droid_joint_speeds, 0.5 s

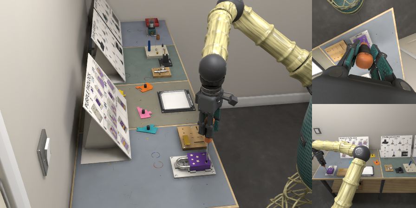R joints 124 17 81 104 -56 -84 -68, 579 131 194, -2 1 -100, 49 87 0, 31. Torso joints 478. Base. Camera 679 1081 930, 7 -83 -56, -100 -8 -1

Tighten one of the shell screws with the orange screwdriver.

[0.32, -0.06, -0.34, 0.05, 0.25, 0.31, 1.86, 0.81, 0.000, 0.000, 0.000, 0.000]
